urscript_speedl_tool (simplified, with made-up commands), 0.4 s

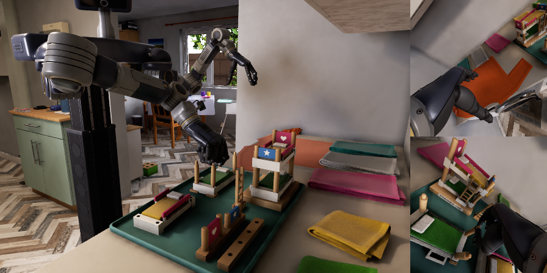R 24 279 735, 6 100 -3, 84 -7 -54, 0, tips 17 35 106, 19 54 108, 6 44 65, -10 42 58, -22 41 52. L 158 63 1235, 0 100 0, -84 0 54, 96, tips 15 12 123, 21 -106 124, 4 -106 125, -13 -107 122, -28 -104 102. Base. Camera 374, 0 25 97, 100 1 0

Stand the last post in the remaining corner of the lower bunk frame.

right: speedl(in_tool([-0.002, -0.002, 0.011, 0.00, 0.00, 0.00]), a=5)
right: rq_move(255)
right: set_thumb([0.000, 0.000, 0.000])
right: set_index([0.000, 0.000, 0.000])
right: set_middle([0.000, 0.000, 0.000])
right: set_ring([0.000, 0.000, 0.000])
right: set_little([0.000, 0.000, 0.000])
left: speedl(in_tool([0.000, 0.000, 0.000, 0.00, 0.00, 0.00]), a=5)
left: rq_move(0)
left: set_thumb([0.000, 0.000, 0.000])
left: set_index([0.000, 0.000, 0.000])
left: set_middle([0.000, 0.000, 0.000])
left: set_ring([0.000, 0.000, 0.000])
left: set_little([0.000, 0.000, 0.000])
set_base([0.000, 0.000, 0.000])
